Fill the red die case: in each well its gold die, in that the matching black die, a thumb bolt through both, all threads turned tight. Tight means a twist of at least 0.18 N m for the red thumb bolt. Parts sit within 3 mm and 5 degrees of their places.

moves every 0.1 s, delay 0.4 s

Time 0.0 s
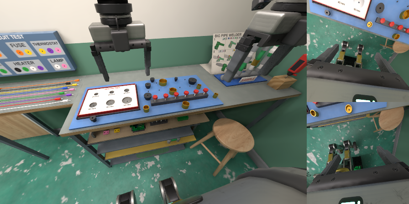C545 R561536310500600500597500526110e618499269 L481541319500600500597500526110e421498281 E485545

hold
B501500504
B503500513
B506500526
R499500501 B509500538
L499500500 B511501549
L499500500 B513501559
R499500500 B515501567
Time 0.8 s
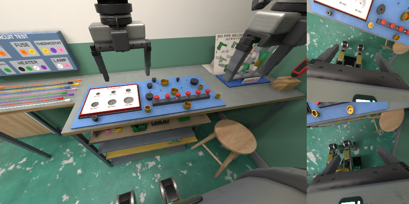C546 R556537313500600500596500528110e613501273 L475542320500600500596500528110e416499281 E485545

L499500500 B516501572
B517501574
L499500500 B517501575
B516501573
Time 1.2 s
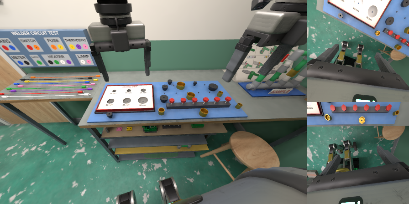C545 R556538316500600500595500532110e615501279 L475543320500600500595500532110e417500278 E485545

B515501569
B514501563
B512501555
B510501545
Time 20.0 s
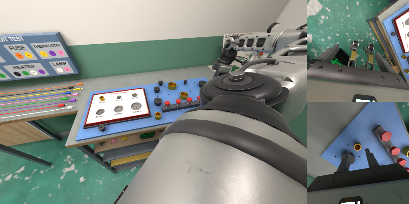C546 R597595382500600500470500405044e598520313 L418544254500600500560500580110e397506187 E447546

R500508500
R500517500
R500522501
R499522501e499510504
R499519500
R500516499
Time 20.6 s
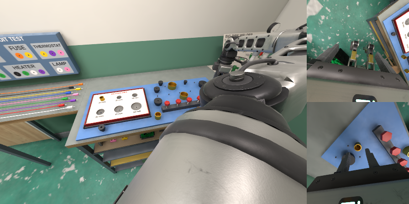C546 R597596382500600500470500405044e598520314 L418544254500600500560500580110e397506187 E447546

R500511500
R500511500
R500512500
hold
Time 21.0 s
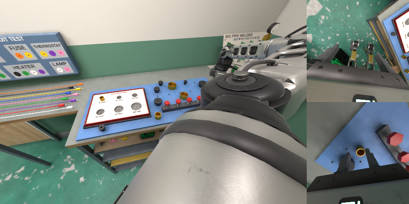C546 R597606382500600500470500405045e597524316 L418544254500600500560500580110e397506187 E447546

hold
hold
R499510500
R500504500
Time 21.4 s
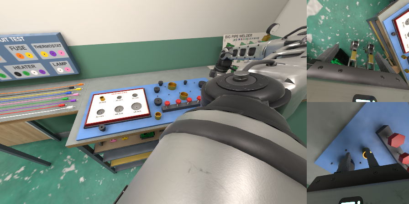C546 R593605381500600499469499405044e593523315 L413543253500600500561500579110e392505186 E447546

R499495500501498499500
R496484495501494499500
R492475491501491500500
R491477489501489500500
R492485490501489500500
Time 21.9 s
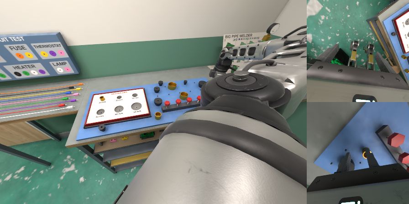C546 R597606383500600499470499405044e597524317 L418544254500600500560500580110e397506187 E447546

R494491492500490500500
R496494495500492500500
R498497498
hold
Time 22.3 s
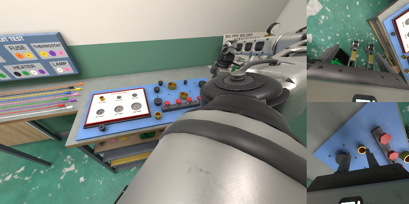C546 R594597379500600500484500401044e600519310 L418544254500600500560500580110e397506187 E447546

hold
hold
hold
R499509500
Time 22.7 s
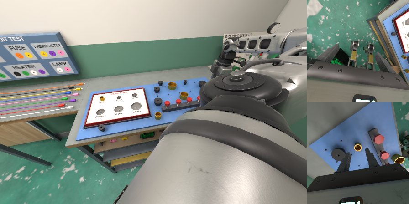C546 R592594377501600500493500400044e600518308 L418544254500600500560500580110e397506187 E447546

R499517501
R499522501e499509506
R500522500e499509506
R500520500e499507504
R500516500
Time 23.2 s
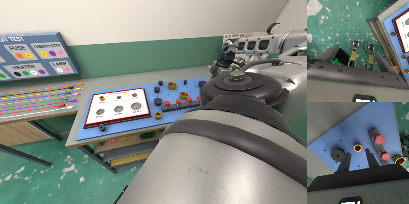C546 R592598377501600500493500400044e600519310 L418544254500600500560500580110e397506187 E447546

R501511500
R500507500
hold
hold
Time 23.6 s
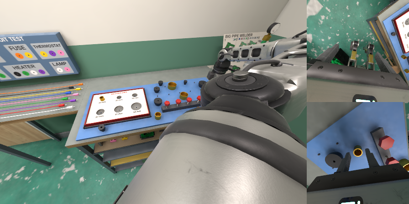C546 R592606377500600500493500400044e600522311 L418544254500600500560500580110e397506187 E447546

hold
R500500500500500500460
R500500500500500500460
R500500500500500500460
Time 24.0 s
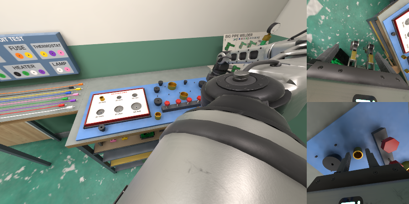C546 R592609377500600500493500400044e599523312 L418544254500600500560500580110e397506187 E447546

R501500500500500500490
R500495500500498500490
R499485500500496500490
R490479499500492500500
R475479497499487500500
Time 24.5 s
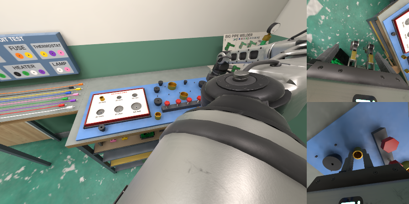C546 R592609377501600500493500400027e599523312 L418544254500600500560500580110e397506187 E447546

R461484496499485500500
R452491496500484501500
R448496496500484501500e495503510
R447499496500485500500e493505514
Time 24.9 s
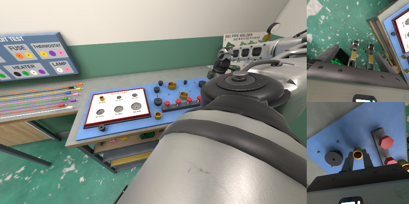C546 R589602377500600500502500400027e600520311 L418544254500600500560500580110e397506187 E447546

R447500496500484500500e490507519
R448500495500484500500e488509521
R447500495500484500500
R447500496500484501500
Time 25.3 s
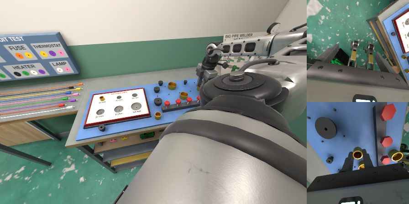C546 R568598375500600500526500403027e597520315 L418544254500600500560500580110e397506187 E447546

R448500495499485501500
R448500495500485500500
R447500496500484500500
R447500496500484500500
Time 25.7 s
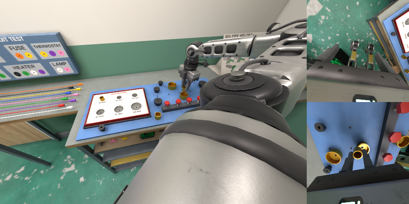C546 R543597372501600500546500411027e589522320 L413543253500600500561500579110e391505186 E447546

R448500496500484501500
R448500495500484501500
R447500495500485500500
R447499496501485500500
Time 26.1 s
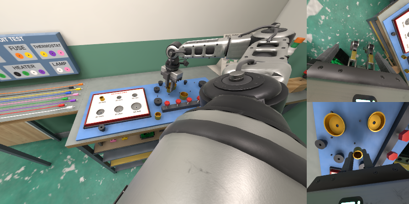C546 R521598372500600500568500427027e580530337 L418544254500600500560500580110e397506187 E447546

R448499496500484500500
R448500496500484500500e454510514
R447500495500484501500
R447500495501484501500
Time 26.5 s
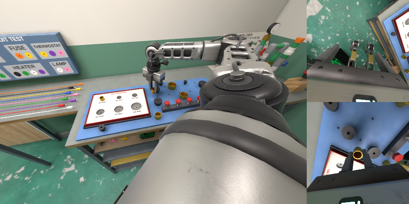C546 R498598370500600500584500445027e563538347 L418544254500600500560500580110e397506187 E447546

R450501496501484500500
R455502496500484500500
R463503497500485500500
R471504498500485501500
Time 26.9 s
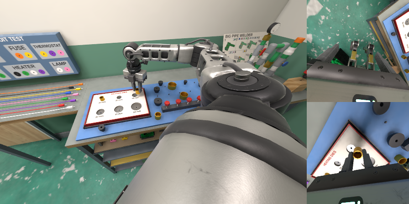C546 R474598368500600500594500467027e542542352 L418544254500600500560500580110e397506187 E447546

R480506498500486501500
R488507499501488500500
R495505500501492500500
R499502500
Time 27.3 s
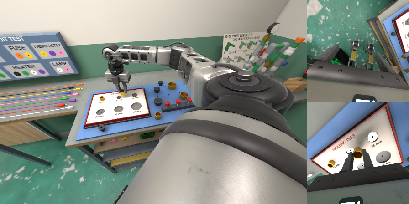C546 R458599367501600500599499488027e528544352 L418544254500600500560500580110e397506187 E447546

hold
hold
R500500500499500500500
hold
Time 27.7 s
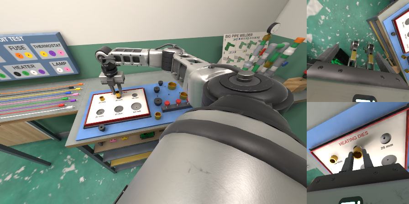C546 R451601366500600501600500506027e522545351 L418544254500600500560500580110e397506187 E447546

hold
hold
R500503499
R500505499
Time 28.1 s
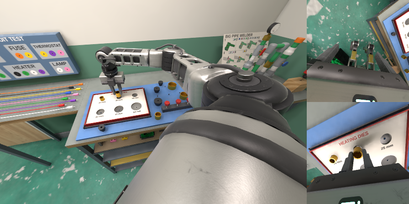C546 R451601366500600500600500506027e522545351 L418544254500600500560500580110e397506187 E447546

R499506499
R499506500
R500507500
R501507500
R500506500
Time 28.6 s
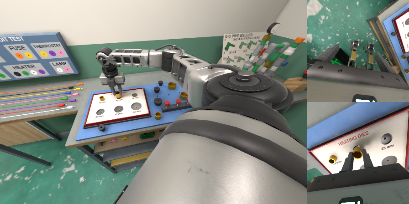C546 R451603366500600500600500506027e522546351 L418544254500600500560500580110e397506187 E447546

R500505500
hold
hold
hold
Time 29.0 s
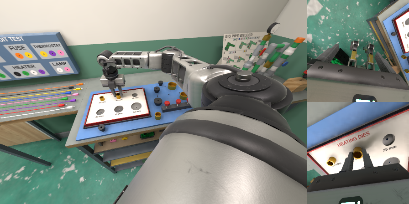C546 R451606366500600500600500506027e522547350 L418544254500600500560500580110e397506187 E447546

hold
R500501500500500500523
hold
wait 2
R500494500500501500500
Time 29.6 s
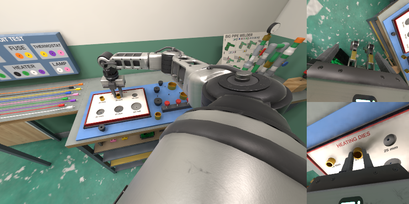C546 R451607366500600500600500506027e522547350 L418544254500600500560500580110e397506187 E447546

R501485500499503500500
R508478495498508500500
R520478488496514500500
R531482482495517500500
